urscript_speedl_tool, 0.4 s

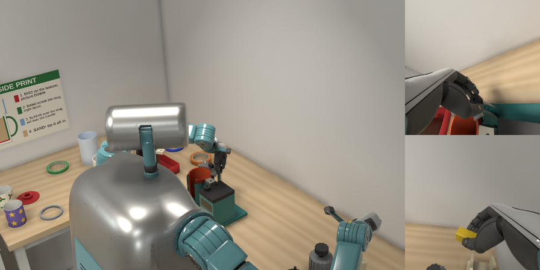R 394 931 1124, -12 75 64, 91 -17 37, 19, tips 16 29 124, 20 63 125, 4 62 125. L 13 1009 1609, -1 100 1, -32 0 -95, 22, tips 16 -27 124, 24 -63 125, 6 -64 125. Base. Camera 1172, -2 47 88, 100 5 0

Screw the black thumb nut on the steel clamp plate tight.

speedl(in_tool([0.000, 0.000, 0.000, 0.00, 0.00, 0.00]), a=5) # right
rq_move(245) # right
set_thumb([0.000, 0.000, 0.000]) # right
set_index([0.000, 0.000, 0.000]) # right
set_middle([0.000, 0.000, 0.000]) # right
speedl(in_tool([0.001, 0.002, 0.000, -0.01, 0.00, 1.95]), a=5) # left
rq_move(241) # left
set_thumb([0.002, -0.023, -0.008]) # left
set_index([-0.001, 0.010, -0.002]) # left
set_middle([0.000, 0.011, -0.005]) # left
set_base([0.000, 0.000, 0.000])
